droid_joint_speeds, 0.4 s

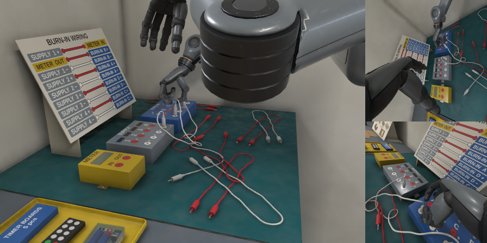R joints 50 74 -78 80 -48 33 144, 579 -251 91, -17 26 -95, 88 48 -3, 5, tips 17 31 108, 25 60 109, 6 45 70, -13 40 64. L joints 51 56 -35 135 65 -87 21, 490 75 332, 11 18 -98, -62 78 7, 96, tips 17 13 122, 29 -106 123, 6 -107 125, -18 -107 121. Torso joints 702. Base. Camera 252 762 424, 26 -90 -35, -96 -28 0

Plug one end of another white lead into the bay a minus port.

[0.39, 0.20, -0.42, 0.42, -0.88, -0.55, 0.69, 0.96, 0.000, 0.000, 0.000, 0.000, 0.000, 0.000, 0.000, -0.001, 0.004, 0.000, 0.000, 0.000, 0.00, 0.00, 0.00, -0.01, 0.00, 0.00, 0.00, 0.00, 0.000, 0.000, 0.000, 0.000, 0.000, 0.000, 0.000, 0.000, 0.000, 0.000, 0.000, 0.000, 0.000, 0.000, 0.000, 0.000]
